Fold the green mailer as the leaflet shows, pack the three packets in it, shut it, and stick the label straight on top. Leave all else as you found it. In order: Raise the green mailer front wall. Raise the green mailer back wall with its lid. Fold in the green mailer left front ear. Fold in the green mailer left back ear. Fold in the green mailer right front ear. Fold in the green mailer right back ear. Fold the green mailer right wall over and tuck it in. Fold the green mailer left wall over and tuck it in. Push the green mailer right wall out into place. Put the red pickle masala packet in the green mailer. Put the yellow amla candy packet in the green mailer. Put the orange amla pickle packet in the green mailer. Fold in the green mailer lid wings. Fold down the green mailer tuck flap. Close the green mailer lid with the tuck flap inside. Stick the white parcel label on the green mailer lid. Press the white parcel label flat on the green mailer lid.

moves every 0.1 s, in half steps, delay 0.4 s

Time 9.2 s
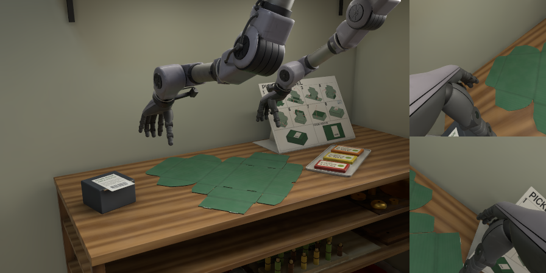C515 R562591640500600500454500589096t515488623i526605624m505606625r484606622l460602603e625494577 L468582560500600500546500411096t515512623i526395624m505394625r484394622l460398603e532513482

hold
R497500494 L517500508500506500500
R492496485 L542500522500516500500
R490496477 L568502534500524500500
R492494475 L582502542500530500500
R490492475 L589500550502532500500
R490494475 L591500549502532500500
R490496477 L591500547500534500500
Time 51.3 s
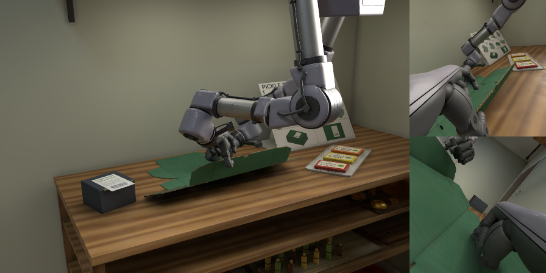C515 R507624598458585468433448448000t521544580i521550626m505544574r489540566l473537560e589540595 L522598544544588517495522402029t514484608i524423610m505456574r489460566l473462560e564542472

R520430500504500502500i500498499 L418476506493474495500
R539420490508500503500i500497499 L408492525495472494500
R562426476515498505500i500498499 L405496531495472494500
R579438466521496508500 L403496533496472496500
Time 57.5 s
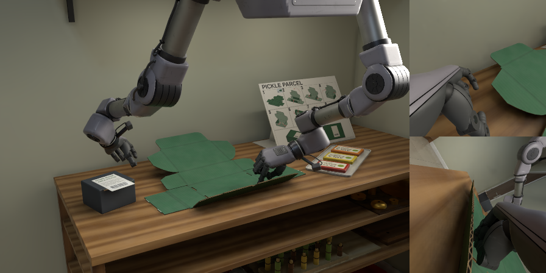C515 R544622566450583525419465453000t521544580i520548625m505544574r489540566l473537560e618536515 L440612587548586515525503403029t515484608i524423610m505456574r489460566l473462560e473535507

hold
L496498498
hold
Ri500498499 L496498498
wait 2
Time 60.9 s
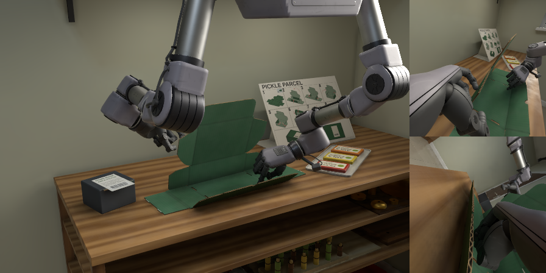C515 R544622565449582525419465453000t521544580i520547624m505544574r489540566l473537560e618537516 L484587541563577488478503403029t515484608i524423609m505456574r489460566l473462560e490537455

L509510485
Ri500498499 L500502496i500500501
hold
Ri500499500
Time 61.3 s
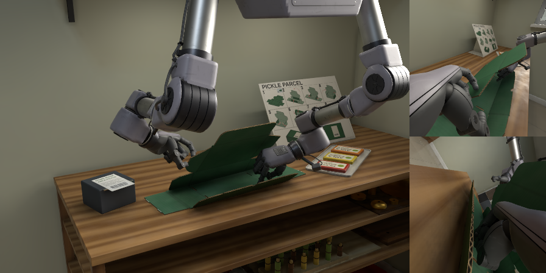C515 R544622565449582525419465453000t521544580i520547624m505544574r489540566l473537560e618537516 L491595529564576488478503402029t515484608i524424609m505456574r489460566l473462560e496535447

Ri500498499
Li500500499
hold
hold
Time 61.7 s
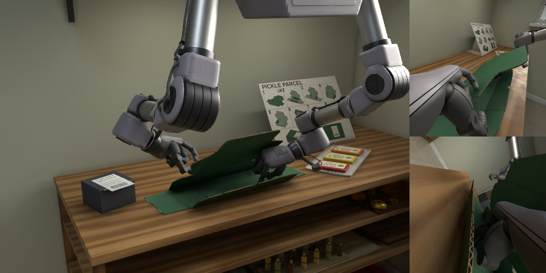C515 R544622565449582525419465453000t521544580i520547624m505544574r489540566l473537560e618537516 L492596528564576488478503403029t515484608i524424610m505456574r489460566l473462560e496534446

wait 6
Ri500499500
hold
hold
Ri500501500 Li500500501
hold
Ri500501500 L502502498
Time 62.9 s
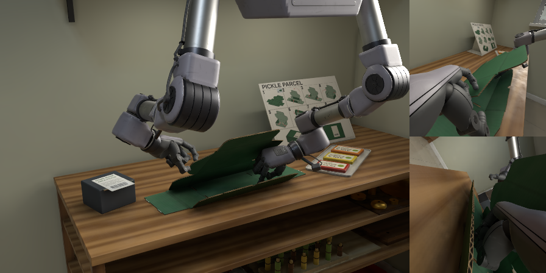C515 R544622565449582525419465453000t521544580i520546624m505544574r489540566l473537560e618537515 L492596528563576488478503403029t515484608i524423609m505456574r489460566l473462560e496535446

Ri500500499
Li500499500
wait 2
Ri500501500 L486484521
Ri500501500 L470466545
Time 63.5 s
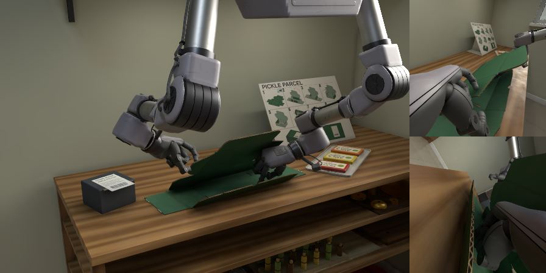C515 R544622565449582525419465453000t521544580i520546624m505544574r489540566l473537560e618537516 L492596528563576488478503403029t515484608i524423610m505456574r489460566l473462560e496535446

Ri500501500 L458454562500498502500
Ri500502500 L456452567
Ri500502500 L453462575i500501500
Ri500503500 L449478579
Ri500504501 L448492581
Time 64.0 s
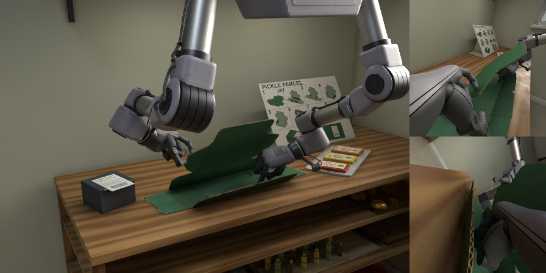C515 R544622565449582525419465453000t521544580i520546624m505544574r489540566l473537560e618537516 L487590536563577489479503402029t515484608i524422610m505456574r489460566l473462560e492536452

Ri500504501 L448502581
Ri500505501 L450510583
L447516577
Ri501506501 L439518550
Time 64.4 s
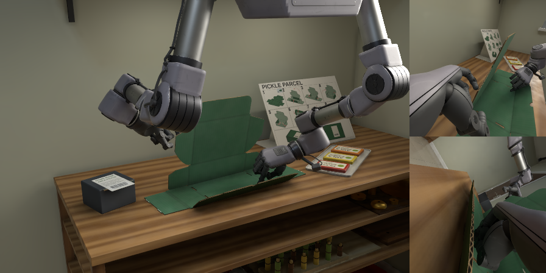C515 R544622566449583525419465453000t521544580i520547624m505544574r489540566l473537560e618537515 L476585552563577489479503402029t515484608i524423610m505456574r489460566l473462560e485540469

L430516521
Ri500506501 L430514499
R498516498 L441510488502500502500
R498504498i501507501 L474506462505500506500
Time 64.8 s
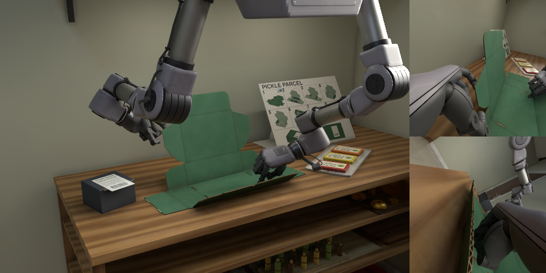C515 R545622566450583525419465453000t521544580i520548625m505544574r489540566l473537560e618537515 L464587568564576489479503402029t515484608i524423610m505456574r489460566l473462560e477540489

R496488498 L504502437507500509500
R492478501496498498500 L524500411509502511500
R490476505492498499500i500501500 L529498401511502513500
R483482512485496495500i500498499 L528498397511502513500
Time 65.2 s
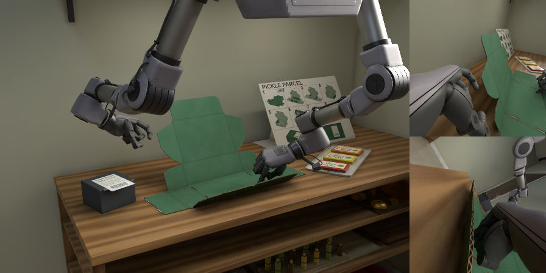C515 R545622566450583525419465453000t521544580i521549625m505544574r489540566l473537560e618537515 L452590565562578490478505402029t515484608i524423610m505456574r489460566l473462560e469536490

R477490512479496494500i500498499 L530500399513504513500
R470492519473494495500i500501500 L543500407515506513500
R470496519471494493500i500502501 L559504424517506514500
R470498521471494493500i500502501 L573508447524508518500
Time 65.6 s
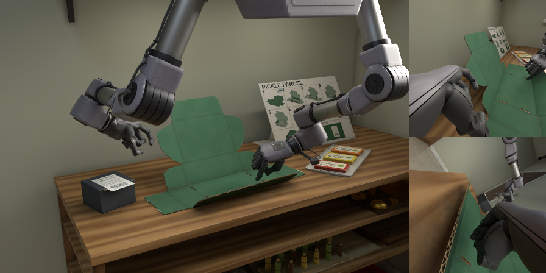C515 R543618566451585519419464453000t521544580i520547625m505544574r489540566l473537560e617537515 L458589545554584495476509403029t515484608i524423610m505456574r489460566l473462560e472534463

R470498521469492493500 L585510466526510520500
R470498521469492493500i500499500 L590510479528512517500
R470498523471494493500i500499500 L591510485528512517500
R470502519473494493500 L593512483528512519500
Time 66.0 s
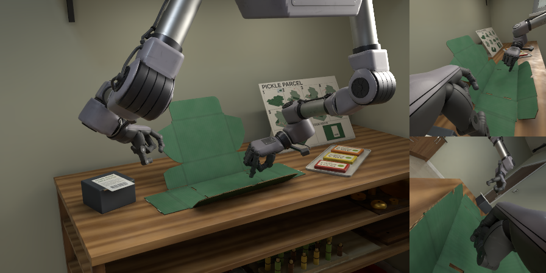C515 R536617569455589499419459458000t521544580i520547625m505544574r489540566l473537560e609541524 L469590529543590505470519407029t515484608i524423610m505456574r489460566l473462560e476525439

R473508515475494494500 L595514483528512519500
R479514512480494496500 L595512483526512520500
R485520511486496497500 L593512483526512520500
R493528507 L589512483526514518500
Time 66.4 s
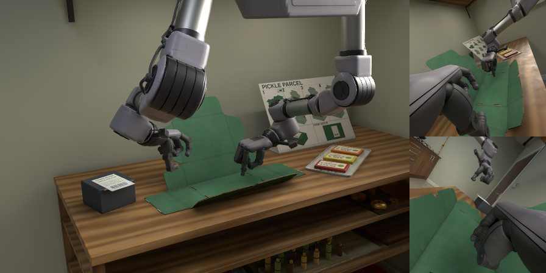C515 R529617573461589477419455463000t521544580i520546624m505544574r489540566l473537560e601544536 L489592526530593521458532415029t515484608i524423610m505456574r489460566l473462560e495524431

R498530500498500498500 L583512486526512516500
R500528500 L567510488519510514500
R500524500 L547506491513506511500
R502520500i500501500 L522504496507504505500
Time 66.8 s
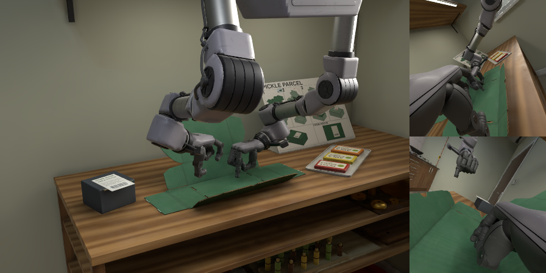C515 R526621574464587466419453466000t521544580i520546624m505544574r489540566l473537560e595544546 L509595523519591537445541427029t515484608i524423610m505456574r489460566l473462560e519522429

hold
hold
L496500500500500498500
Ri500499500 L498500500
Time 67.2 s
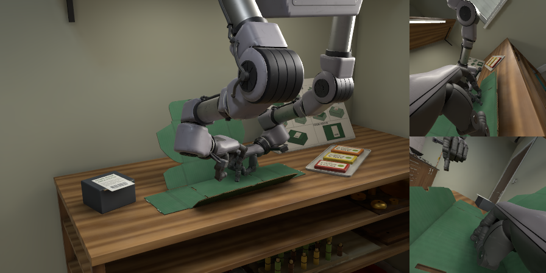C515 R527624575464586465419452466000t521544580i521549625m505544574r489540566l473537560e594544549 L520596522513588546438543434029t515484608i524423610m505456574r489460566l473462560e532519430

hold
Li500499500
L498498498t513493504i501493502m500500505r500500502
Ri500496499 Lt538472502i503468506m500489532r500501516l500501506
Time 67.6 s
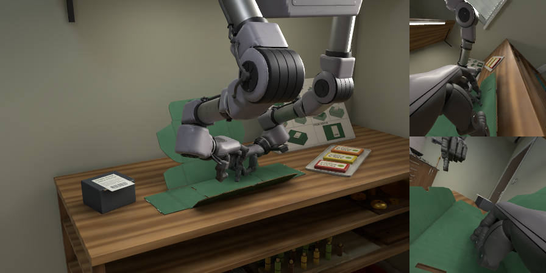C515 R526624575464586465419452466000t521544580i520548625m505544574r489540566l473537560e594544549 L519597522514588546438544435029t515484608i524423610m505456574r489460566l473462560e531519430

Lt549450489i505451499m500446551r499475548l499492528
Ri500495498 Lt536435472i505451489m500403529r494424547l492456543
Lt507439464i503470486m500404493r492403517l484420521
Ri500494498 Lt489460475i502486490r493425487l485430499
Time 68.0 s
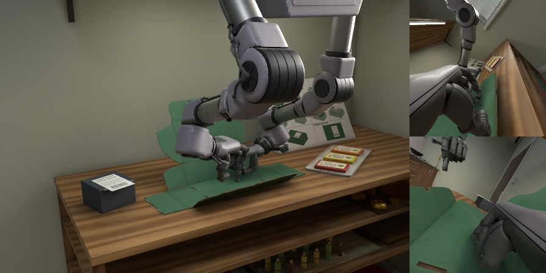C515 R527624575464586465419452466000t521544580i521550625m505544574r489540566l473537560e594544549 L519596522514588546438544435026t532476613i525412614m505457585r489461570l473463561e531519430

Ri500495498 Lt488483490i501493493m500489492r497468482l492462485
Ri500495498 Lt495499501i499507507m500508506r499491492
Ri500494498 Lt495512509i496537524m500548521r502519511l501502502
Ri500495498 Lt489526512i493570528m500588499r507569513l508538514
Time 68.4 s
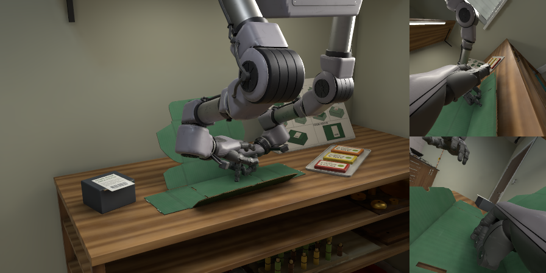C515 R527623575463586465419452466000t521544580i521550625m505544574r489540566l473537560e594544549 L519596522514588546438544435031t566403578i530362603m505352607r481368610l459392597e531519430

Lt477539508i492579514m500587466r508595480l515572496
Lt466545496i495554501m500554452r506573453l514570470
Lt475531494i498524497r502530453l507539460
Lt487516495m500503490
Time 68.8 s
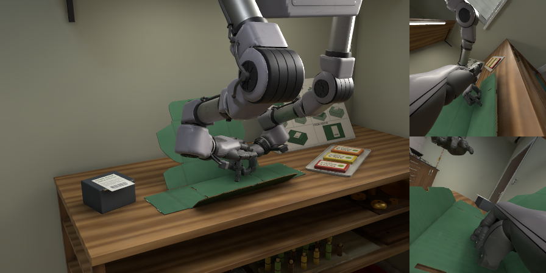C515 R526624575463586465419452466000t521544580i521549625m505544574r489540566l473537560e594544549 L519596522514588546438544435000t555410584i526396625m505403625r483388618l459394598e531519430

Lt491505494i500497501m500500494r500500492
L500504500t493503494i500495502m500500496l500500495
L510530503506500503500t495502497l500500496
L523558508511502507500t498502499
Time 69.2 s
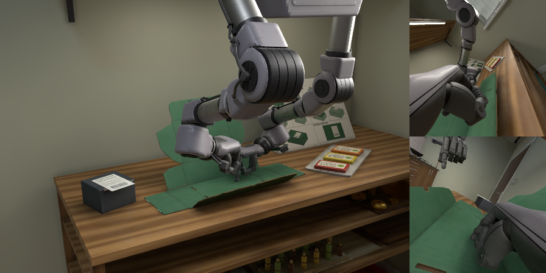C515 R526623575463586465419452466000t521544580i521549625m505544574r489540566l473537560e594544549 L519596522514588546438544435000t531451587i520459622m505457578r489460569l473463565e531519430

L531576511515502509500t499502499i500502499
L530578515515502507500t498501498i500499501
Ri499491497 L509556529i500499501
Ri499493498 L484524544
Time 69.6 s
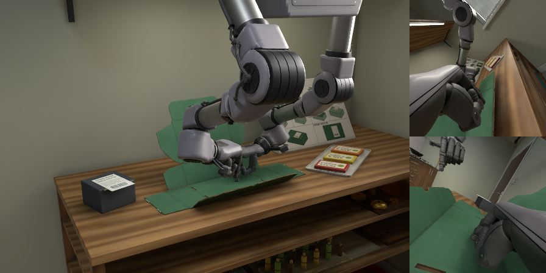C515 R526623575463586465419452466000t521544580i521549625m505544574r489540566l473537560e594544549 L522603523512586549437545437000t523455582i520454624m505457574r489460566l473463560e533521433

Ri499492497 L470492545494504497500
Ri499491496 L470472543489508493500i500499500
Ri499493497 L468472547487510489500
Ri499492497 L465482552487510489500i500498501
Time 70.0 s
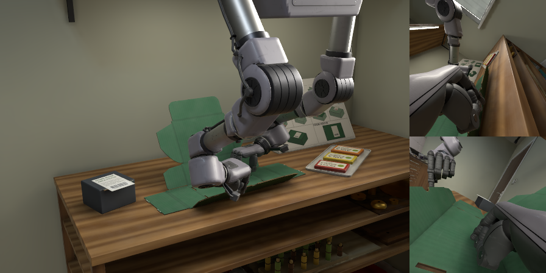C515 R526624575463586465419452466000t521544580i521549625m505544574r489540566l473537560e594544549 L524614529510583555435547440000t521456580i520454624m505457574r489460566l473463560e532528443

L463494554489506491500
L463504558493504495500i500497501
Ri500494498 L469514551
L474516543i500497501
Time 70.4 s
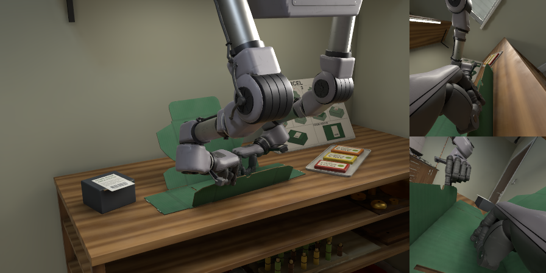C515 R526624574463586465419452467000t521544580i520547624m505544574r489540566l473537560e594544549 L518610538520586547434547441000t521456580i520455624m505457574r489460566l473463560e529534450

L484512526
R500518498i500495498 L493504509i500496501
hold
hold
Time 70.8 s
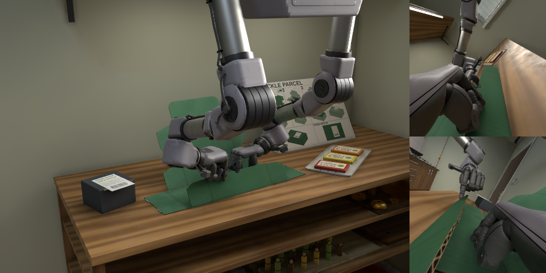C515 R526624574463586465419452467000t521544580i520547625m505544574r489540566l473537560e594544549 L512612548523587544434547441000t521456580i520454624m505457574r489460566l473463560e523539460

Li500495502
hold
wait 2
Li500497501
Ri500496498 Li500498501
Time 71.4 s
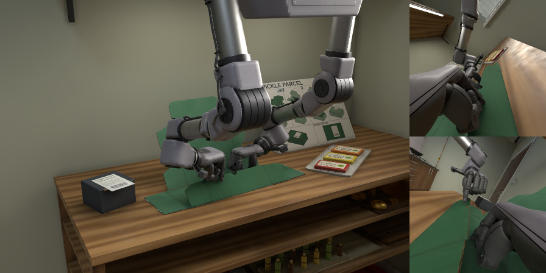C515 R526624574463586465419452466000t521544580i520547624m505544574r489540566l473537560e594544549 L511613549523587544434547441000t521456580i520453624m505457574r489460566l473463560e522539461

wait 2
L512490481i500499500
Ri500497499 L524480461
L535480442i500498501
L534484436i500501500
Ri500497498 L519484430
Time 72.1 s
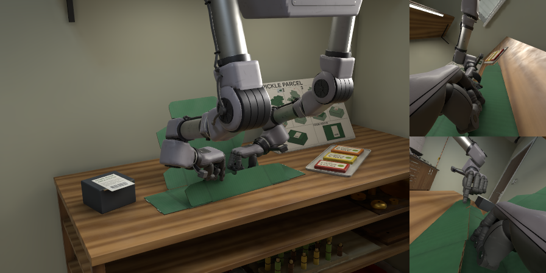C515 R526624574463586465419452466000t521544580i520546624m505544574r489540566l473537560e594544549 L511612549523587544434547441000t521456580i521451625m505457574r489460566l473463560e523539459

L499480428i500503499
Ri500496498 L469476431
L447478435
Ri500498499 L432490442
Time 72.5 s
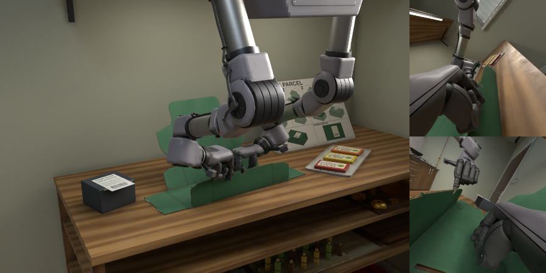C515 R526624575464586465419452466000t521544580i520548625m505544574r489540566l473537560e594544549 L518608537522587544434547441000t521456580i521450625m505457574r489460566l473463560e528532447

L427506453
Ri500499499 L439514468
Ri500500499 L452516477
L475510488
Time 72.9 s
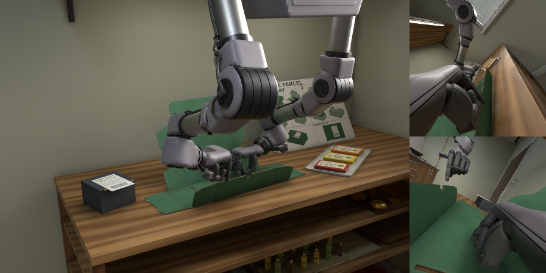C515 R526624574463586465419452466000t521544580i520547624m505544574r489540566l473537560e594544549 L511603522522587544434547441000t521456580i520453625m505457574r489460566l473463560e513525432

Ri500501500
hold
Ri500501500
Ri500502500 L498504500
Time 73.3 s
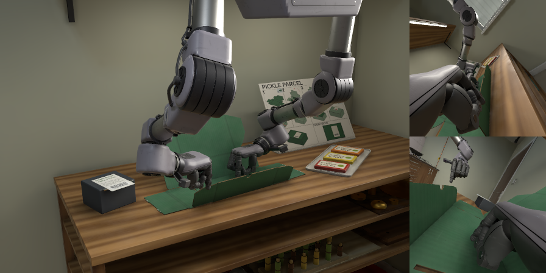C515 R526624574463586465419452466000t521544580i520547624m505544574r489540566l473537560e594544549 L499606516523587544434547441000t521456580i520453625m505457574r489460566l473463560e500523429

L498530504500498500500
Ri500503500 L497554512
L489542527
Ri500503500 L473516537
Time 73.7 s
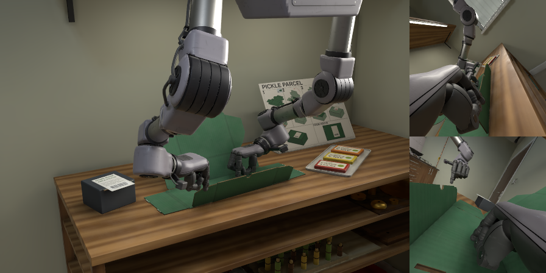C515 R526624575464586465419452466000t521544580i520548625m505544574r489540566l473537560e594544549 L499606516523587544434547441000t521456580i520453625m505457574r489460566l473463560e500523429

L464496542
Ri500503500 L464486546496502498500
L473488555489508491500i500501500
L482494562483512486500
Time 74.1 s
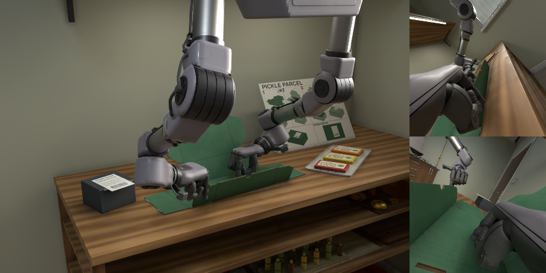C515 R526624575464586465419452466000t521544580i521549625m505544574r489540566l473537560e594544549 L497614520522587544435547440000t521456580i520453625m505457574r489460566l473463560e501530438

Ri500504501 L496498567478514482500
L508502566478514480500
L520506560478514482500i500498501
L531508553480514484500
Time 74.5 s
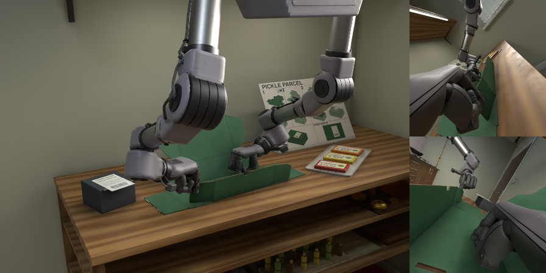C515 R526624575464586465419452466000t521544580i521549625m505544574r489540566l473537560e594544549 L491612530528588539435547440000t521456580i520453624m505457574r489460566l473463560e498536449

Ri500504501 L544510540482514484500i500497501
L553512529483512486500
L555514513485510487500
L556514501489508491500i500497501
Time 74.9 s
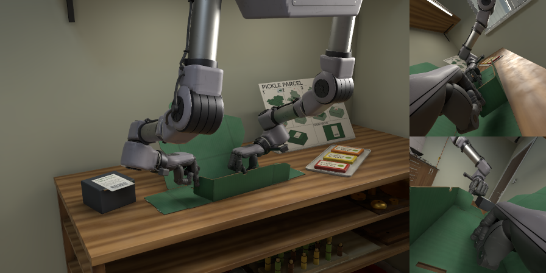C515 R526624575464586465419452466000t521544580i521549625m505544574r489540566l473537560e594544549 L494613543543588522435547440000t521456580i520455624m505457574r489460566l473463560e499543469

L553516487493504495500
Ri500504501 L544514480496502498500
L525508486i500498501
L507504493500500500500
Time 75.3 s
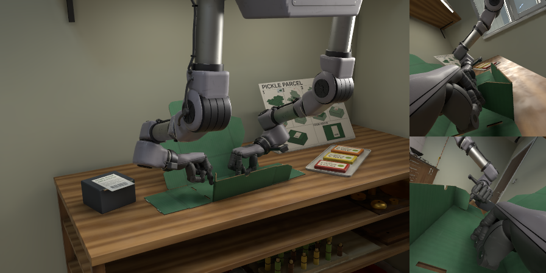C515 R527624575464586465419452466000t521544580i521550625m505544574r489540566l473537560e594544549 L507616548554584507435547440000t521456580i520453624m505457574r489460566l473463560e505544480

hold
Li500501499
Li500502499
hold
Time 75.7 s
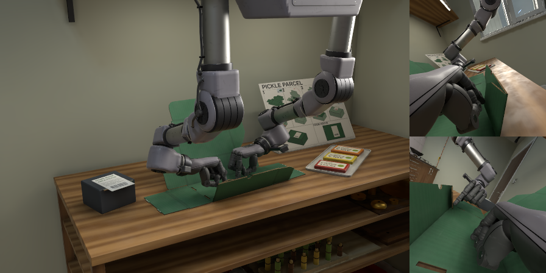C515 R527624575464586465419452466000t521544580i521550625m505544574r489540566l473537560e594544549 L515618546555583505435547440000t521456580i521451625m505457574r489460566l473463560e510544479

Li500497501
Ri500504501
hold
Li500504499
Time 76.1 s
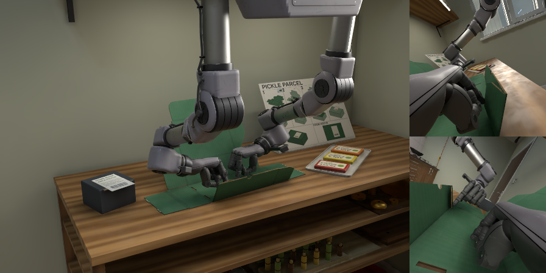C515 R527624575464586465419452466000t521544580i521550625m505544574r489540566l473537560e594544549 L515618546556583505435547440000t521456580i521451625m505457574r489460566l473463560e510544479

hold
Li500505498
L496500498
hold
Li500502499
Li500501500
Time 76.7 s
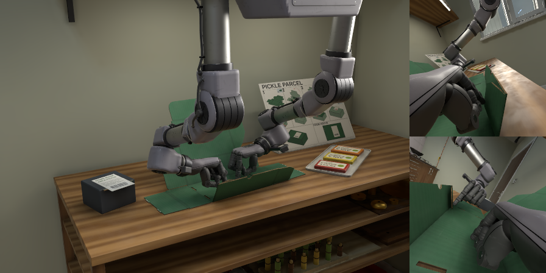C515 R527624575464586465419452466000t521544580i521550625m505544574r489540566l473537560e594544549 L515618546556583505435547440000t521456580i520454624m505457574r489460566l473463560e510544479

Li500501500
Li500503499
L487498511502498502500i500501499
L469496533507496507500
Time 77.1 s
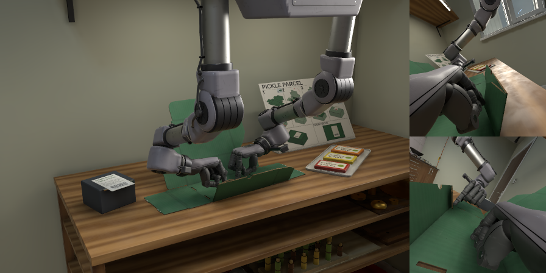C515 R527624575464586465419452466000t521544580i521550625m505544574r489540566l473537560e594544549 L515618546556583505435547440000t521456580i520456623m505457574r489460566l473463560e509544479

L450484545511492511500i500498500
L436468544513486513500i500496502
L420464524511484511500i500496502
L407472497503482508500
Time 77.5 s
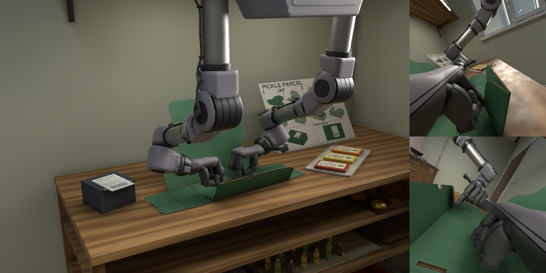C515 R527624575464586465419452466000t521544580i521550625m505544574r489540566l473537560e594544549 L512618549554584508435547440000t521456580i520458622m505457574r489460566l473463560e508544481

L397482474496480502500
L398490460494480501500
L400498459492480499500i500501500
L398502466488478497500
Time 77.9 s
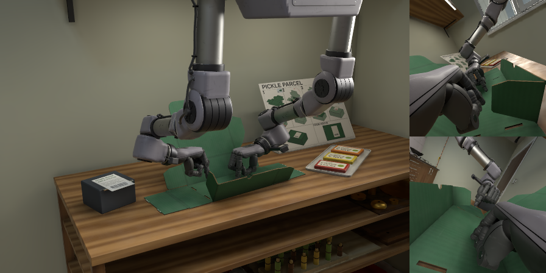C515 R527624575464586465419452466000t521544580i521550625m505544574r489540566l473537560e594544549 L495612555545587518438546436000t521456580i520454624m505457574r489460566l473463560e500544477

L407508497487476495500i500499500
L425516539485472495500
L445522572483470494500
L458526584483470494500i500498501
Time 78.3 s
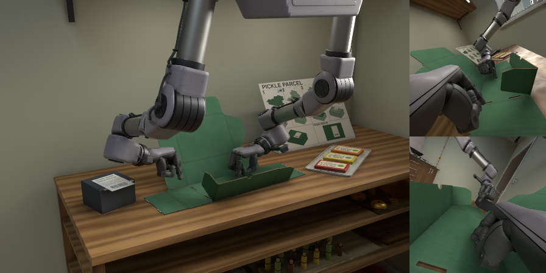C515 R527624575464586465419452466000t521544580i521550625m505544574r489540566l473537560e594544549 L473610547544588519450541424000t521456580i520454624m505457574r489460566l473463560e484540468

L485524576489478495500i500498501
L524518564
L545504530506504499500
L538488480516518500500
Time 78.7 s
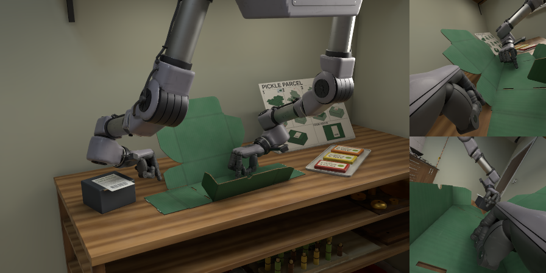C515 R527624575464586465419452466000t521544580i521550625m505544574r489540566l473537560e594544549 L460615559545588519470534411000t521456580i520455624m505457574r489460566l473463560e478540482

L529478449522520502500
L531478443526514503500
L541484450529506509500
L550490455530498515500
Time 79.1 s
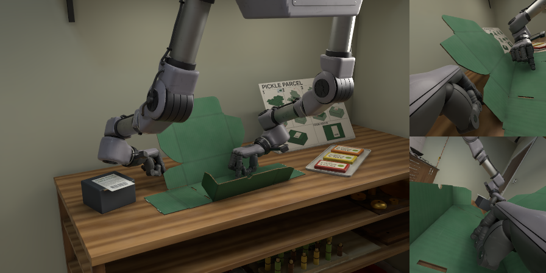C515 R527624575464586465419452466000t521544580i521551626m505544574r489540566l473537560e594544549 L467616566546586521469538413000t521456580i520453625m505457574r489460566l473463560e481541487

L553494467530496519500
L553498485526496524500
L548500497525496526500
L548502501525498526500
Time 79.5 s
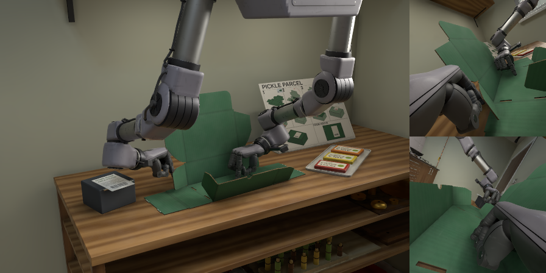C515 R527624575464586465419452466000t521544580i521550625m505544574r489540566l473537560e594544549 L476612556541584536461552424000t521456580i520453625m505457574r489460566l473463560e487541470

L547506512522502524500
L549510527518508520500
L542512544514510517500
L531516553509508511500
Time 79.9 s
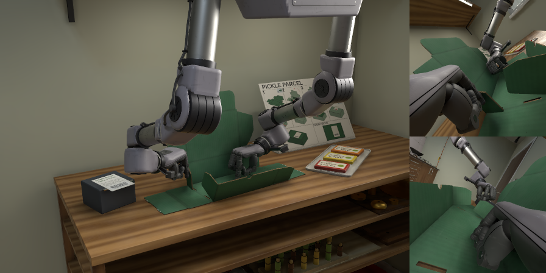C515 R527624575464586465419452466000t521544580i521550625m505544574r489540566l473537560e594544549 L486612556524581553452557434000t521456580i520454624m505457574r489460566l473463560e499541462

L521518556505506510500i500498501
L509516553495502511500
L502512538491500511500
L498506516
